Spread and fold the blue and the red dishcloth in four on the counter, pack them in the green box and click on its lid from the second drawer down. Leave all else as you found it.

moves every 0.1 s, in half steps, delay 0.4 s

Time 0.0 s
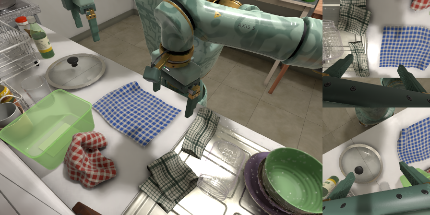C549 R440583404500600500566500425110e404533467 L509594337500600501434499575110e580547326

hold
B500502506
B499508520
L502500500 B498516538
R506498497 B496522552
L506500497 B496524558
B496522555
B497518544
B499511527
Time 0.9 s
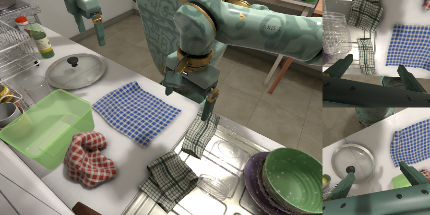C549 R447583394500600500572500430110e406533457 L522594333500600501428500569110e590547327

hold
hold
hold
hold
hold
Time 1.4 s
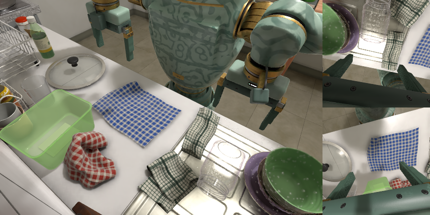C549 R467583375499600500582501442110e417533429 L550594326499600501418499557110e621547332

hold
hold
R500494502 L500494502
R502482502e505482505 L502482502e499506496
R502472502e509468511 L500472502e499504492
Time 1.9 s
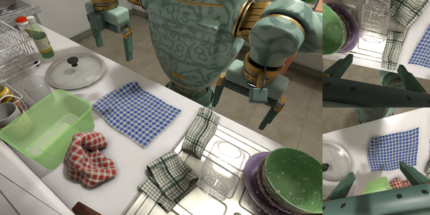C549 R466583375500600500581500442110e417533429 L549594327500600501418499558110e621547332

R502472502e509466509 L500474502e497500494
Re504484503 Le495506495
hold
R498502498
hold
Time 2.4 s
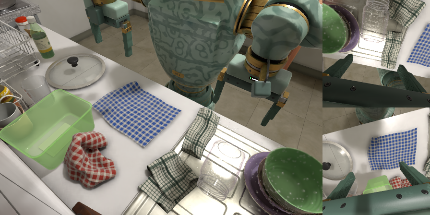C549 R466578376500600500581500442110e418529430 L549590327500600501418499558110e620548331

hold
R503514508500522500495 L486506514500518500496
R504530512500546500489 L467514524500538500489
R502538516500560500500 L448520537500554500500
R504538518500564500494 L439524546500564500494
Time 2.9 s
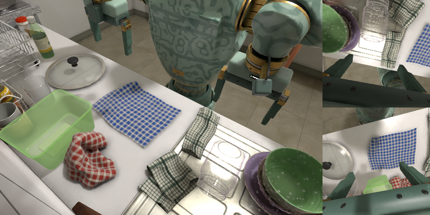C549 R466578376500600500581500442110e419527430 L549589327500600501418500558110e620548331

R505540520500566500500 L436528551500570502500
R505540520500566500493 L436528551500572502493
R506540517500566500500 L436528551500574502500
R506540517500568500494 L434526551500572500494
R504542518500568500500 L434526551500572500500e408528478
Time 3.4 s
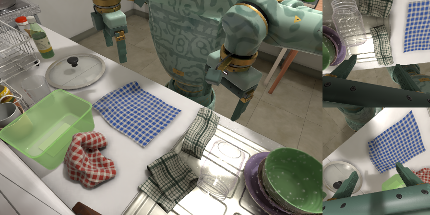C549 R467586379499600500547500412093e416532430 L538594335501600501450500586093e610548326

R505542520500566500494 L436526551500572502493
R504540518500566500500 L438528550500570502500
R506538517500566500496 L440526548500566502497
R504534516500558500500 L451520539500554502500
R504528514498548500500 L465514527500540502500
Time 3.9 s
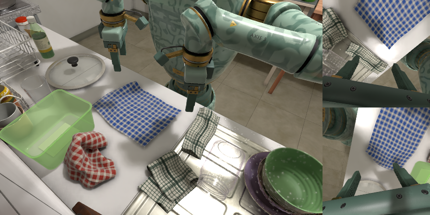C549 R468598383500600500488500401074e413540430 L521601348501600500515500599073e588552319

R503516508498528500500 L484506514498520502500
hold
L500500500500500500500
R502498502
hold
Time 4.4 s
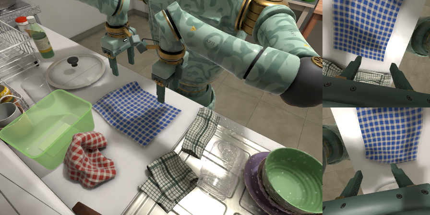C549 R469607387500600500440499420070e411548430 L508607358500600500560500580070e568559318

R502500502500500500495 L502502502500500500492
R504502501 L507516505
R510506501500500500490 L511536511500500500486
R514510502 L516558514e508552501
R518514502500500500491 L518568516500500500492e510562503
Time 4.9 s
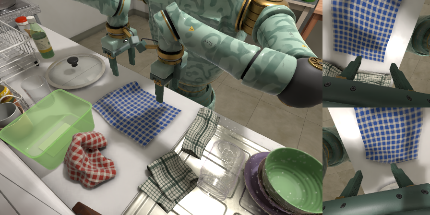C549 R470607387500600500439499421068e411549430 L508608358500600500561500579062e567560318

R521514503 L516562514
R521514503500500500494 L511548511
R518514502 L507536505
R516512502500500500497 L502528504
R512510502 L502524502
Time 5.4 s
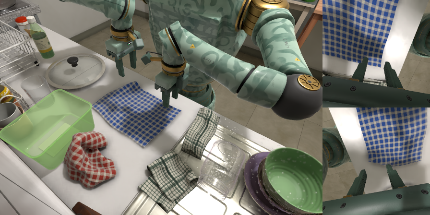C549 R473610387500600500439499421049e412550428 L511620361500600500561500579040e569569318

R508506503 L500522502
L500514502
R502500502
L500506500500500500500
hold
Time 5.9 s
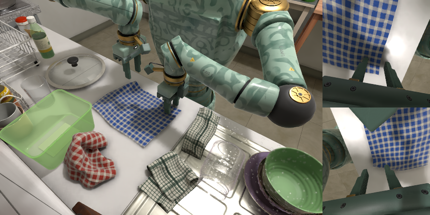C549 R477613388500600500439500421040e414553424 L512629362500600500561500579040e570577319

hold
L500504500502500500490
L498504498502500500480
L498504498
L500504498502500498490
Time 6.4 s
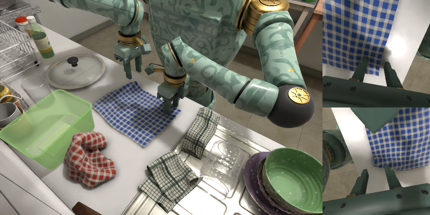C549 R477614388500600500439499421040e414553423 L512630362499600499561501580040e570578319

L498504496
L498504496500500500495
L497504494500500500495
hold
hold
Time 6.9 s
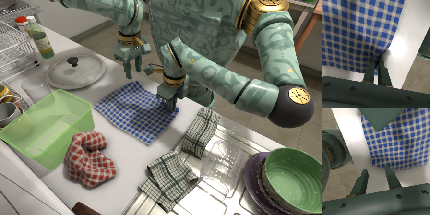C549 R477614388500600500439499421040e414553423 L512630361500600500561500580010e570578319

hold
L505498495
L513492494
L523492491
L529494490
L529496490
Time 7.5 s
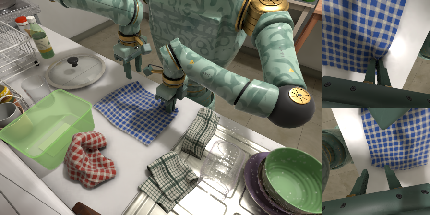C549 R477614388500600500439499421040e414553423 L511630361500600500561500580007e571578319

L527498490
L517500494
L506500499
hold
hold
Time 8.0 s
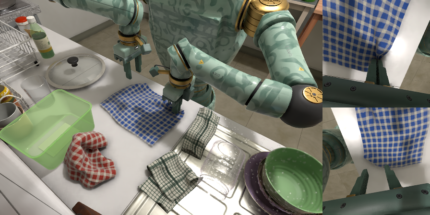C549 R477613388500600500439499421040e414553423 L517628358500600500561500580003e577577319

hold
R516510496500502500500
R533522492500506500500
R551536487500508500500
R559542486500510498500
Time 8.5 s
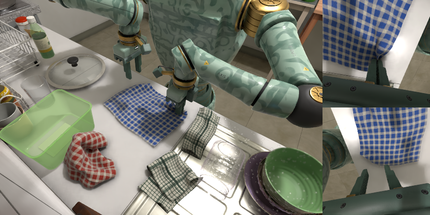C549 R477614388500600500439500421040e414553423 L519628358500600500561500580003e580577319

R553540489500510498500
R539534493500506500500
R522528495
R510524499
R504524501
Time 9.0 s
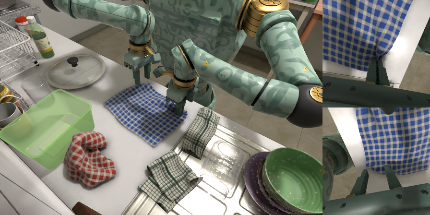C549 R487620386500600500435500424040e420558414 L519628357500600500561500580003e580577319

R502522500
R502512500
hold
R500502502
R500502502500502500500
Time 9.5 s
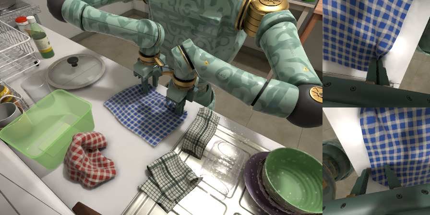C549 R492628384500600500433500426040e425564409 L519628358500600500561500580003e580577319

hold
hold
R498502500500500498490
R498504498500500498480
R496504499
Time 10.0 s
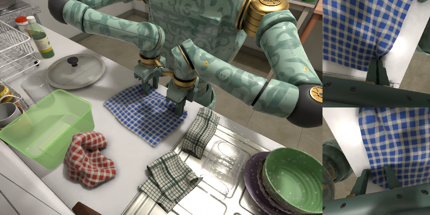C549 R493630384500600500432499426040e425565409 L519628358500600500561500580003e580577319

R496504499502500500490
R496504497
R496504497500500500495
R496504497500500500495
hold
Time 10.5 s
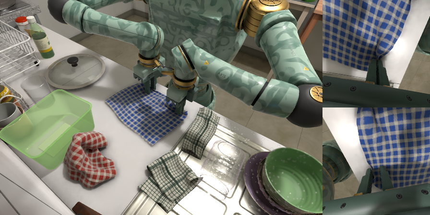C549 R492630384500600499432500426010e425565410 L519628358500600500561500580003e580577319

R498504498
R496500499 L500496500
R492486497 L496482497500504500500
R487468496 L489468493500510500500e489484495
R483452492 L482458488498512500500e485478496
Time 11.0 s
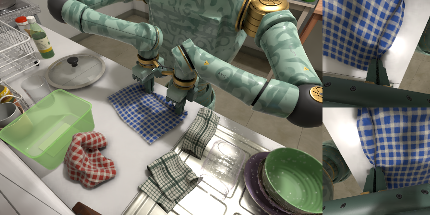C549 R491630383500600500432500426003e425565410 L519628358500600500561500580003e580577319

R476446485498500502500 L476454483496512502500e483474496
R468448474493500507500 L468452474491508507500
R463454466487500512500 L465458466487502510500
R467462466487500512500 L470466468487500512500
R474474473489500509500 L479476475491500509500
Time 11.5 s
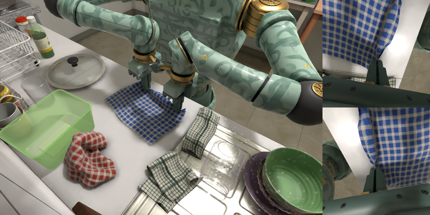C549 R488623381500600500432500426003e423561411 L516621355499600499566501575003e578573318

R486486486495500507500 L490488485
hold
hold
hold
hold
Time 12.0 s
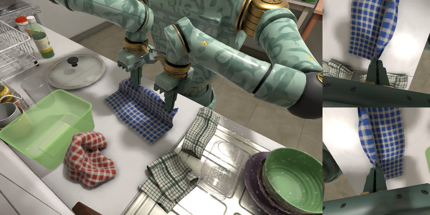C549 R480613373492599490433487427003e422550414 L508612348491599491567513573003e575567317

hold
L502500502
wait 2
R500500502
hold
R498502500498500502500 L498500498498500502500
R485510490491502507500 L484508488491502507500
R469522480482504516500 L469520476484504514500
R460530475479504521500 L457530467479504521500
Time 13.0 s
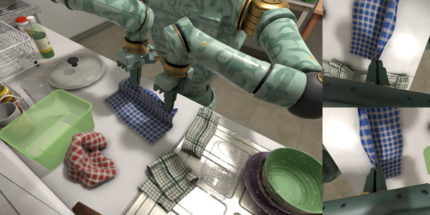C549 R480613373491599491433487427003e422550414 L509613348491599491567513573003e575567317

R460534473477504521500 L457536465475504523500
R466534474479504521500 L464536470477502521500
R473534477480502519500 L473534475478500519500e508558513
R477532481482500516500 L479532479480500517500
R484528486486500514500 L484528484484500514500
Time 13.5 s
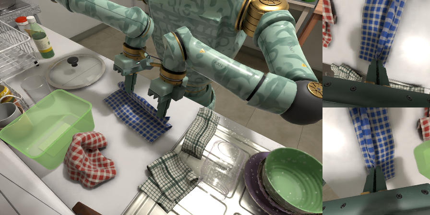C549 R474618369480596479434471431003e422550414 L501618342480596480566529569003e575573318

R491518493491500509500 L491516491491500509500
L499506496
hold
hold
R492494499500500500525 L493496493498500500518
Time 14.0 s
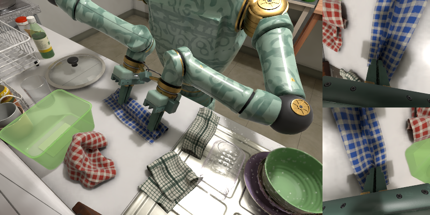C549 R467626363466587465439451438003e424552411 L495626337466587465561549563003e576587321

R484490498500500500527 L488492485498500500520
R474490501 L482492482
R470494504 L479492481502500500500
R468498504 L486484486507500493500
R466498504 L495472495516500484500
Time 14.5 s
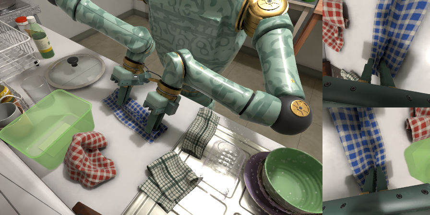C549 R466626363465587464439450438020e424552411 L494626335465587464560550562023e576588322

R464498505 L511456505523500477500
R468496504502502500500 L525446509529498474508
R485482506511500491500 L546444500527492476500
R503464506520498481500 L567444485522486483511
R517456504525492479500 L580444478516482486500
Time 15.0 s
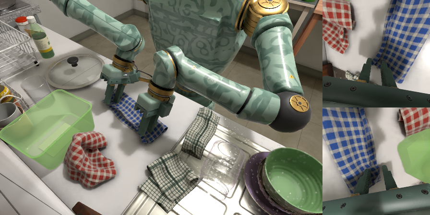C549 R458625364466587464440450438030e419551417 L491622332472592471564540566023e572583320

R528458500527482478504 L585446475517480488507
R534468496524462487500 L583450475517482488500
R535480489518442496506 L578454476516484486504
R536486485514430498500 L562462482513486488500
R536488483512428498503 L543474488507490493500
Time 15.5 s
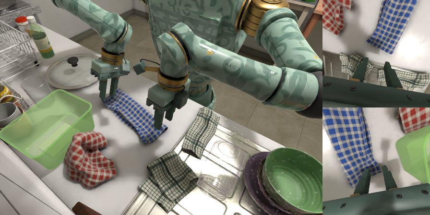C549 R457618365478595477437468429030e415548423 L506607330490599489561515578046e578567317

R536490483512430500500 L523486493503494496500
R534490485512430500504
R534490485512428500500
R534490485512428500503 L500500502
R534488485512430500500
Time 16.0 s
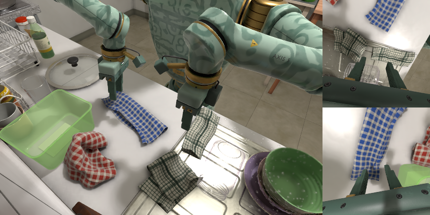C549 R466613361493599485484484403041e418545420 L522597325499600500552501586050e592557319

R534488485512432498500
R531490488510438499500
R523492491508448501500
R513496494506468501500
R506498499502488500503
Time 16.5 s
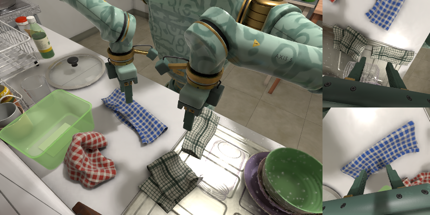C549 R475611357499600494547496412048e426541412 L522597324500600500551500586050e593557319

hold
hold
hold
hold
R496516501
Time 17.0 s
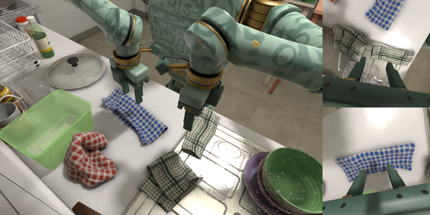C549 R479610355500600500572500430051e432540408 L522597324500600500551500586050e593557319

R492536499500502500500
R490554499
R490560499500504500500
R492554501
R494540501
R496530501
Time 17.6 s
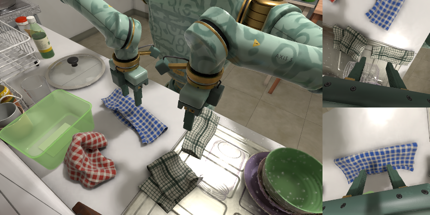C549 R479613355500600500571500430051e431542408 L522597325500600500551500586050e593557319

R498524500
R500522500
R500520502
R500512502
R500506502500500500497
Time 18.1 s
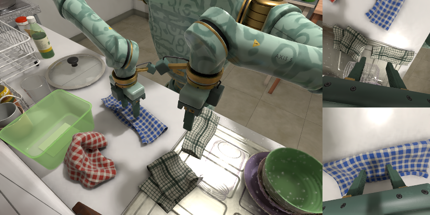C549 R476626355500600500570500429051e430550406 L522597324500600500551500586050e593557319

R500506502500500500496
hold
R500506500500500500503
hold
hold
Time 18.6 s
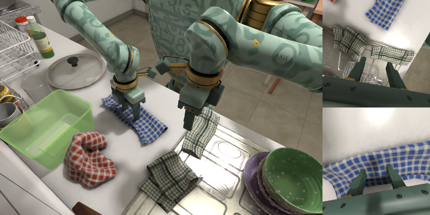C549 R476630355500600500570500429048e430552406 L522597325500600500551500586050e593557319

R500506502
hold
R500506502500500498490
R500504502
R500504502500500500490
R500504502500502500500
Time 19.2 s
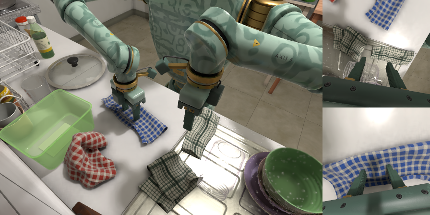C549 R476630355499600500570500428050e430552406 L522597325500600500551500586050e593557319

R500504500500502500490
hold
R500504502500502500490
hold
R500504502500502500495
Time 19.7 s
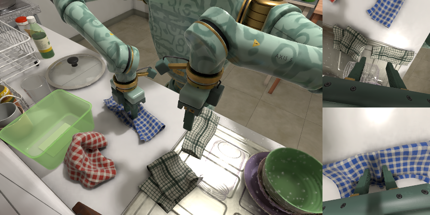C549 R476630355500600500569500428020e430552406 L522597325500600500551500586050e593557319

R500504502500500500495
hold
hold
R500500502502502500500
R498484502
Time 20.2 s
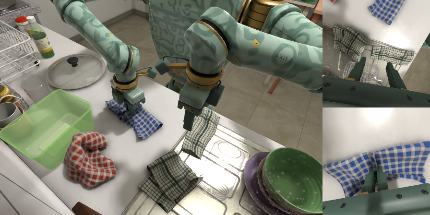C549 R476630355500600499568500427007e430552406 L522597325500600500551500586050e593557319

R494462503
R493440505
R491428505
R491424505
R491424505
R487426508
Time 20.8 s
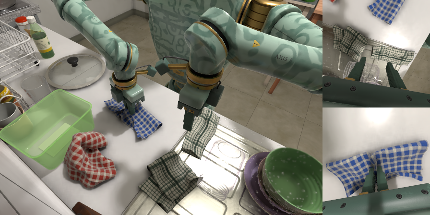C549 R476626355500600500568500427006e430549407 L522597324500600500551500586050e593557319

R483430510498502500500
R476446513494520499500
R466462515488540500500
R456478518484556500500e458500550
R450486523482564498500
